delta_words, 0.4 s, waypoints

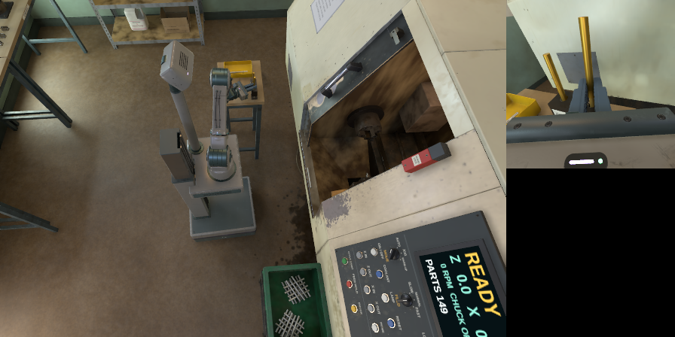R 25 1454 1243, 86 8 50, 49 9 -87, 9. Base. Camera 1545, 1 91 42, 100 -1 0

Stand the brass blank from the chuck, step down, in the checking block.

R right 3 down 10 near 6 tipaway 0 close 9 B500500501
